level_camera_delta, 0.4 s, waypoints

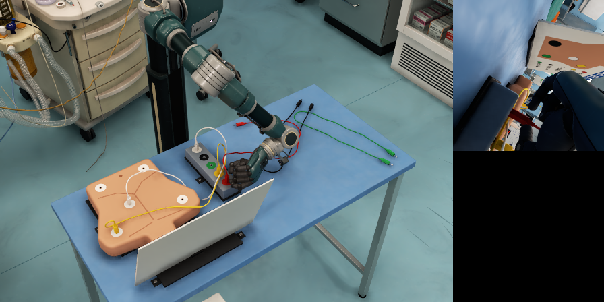R -7 1270 1209, -96 28 1, 2 11 -99, 11, tips 16 28 107, 17 66 108, 7 43 70, -10 41 62, -21 40 55. Base. Camera 1340, -1 69 72, 100 1 0

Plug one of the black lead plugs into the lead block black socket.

R544403546501488480499t500500500i500500500m499500504r500500505l500500503 B500500500
